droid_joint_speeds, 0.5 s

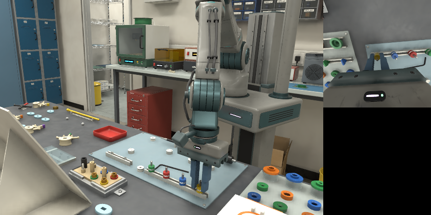R joints -27 52 12 93 -16 36 30, 516 317 33, 1 0 -100, 29 -96 0, 17. Torso joints 544. Camera 922 724 385, -56 -79 -27, -82 57 2

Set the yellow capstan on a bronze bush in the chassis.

[0.17, -0.09, 0.04, -0.08, 0.03, 0.18, -0.17, 1.00, 0.000]
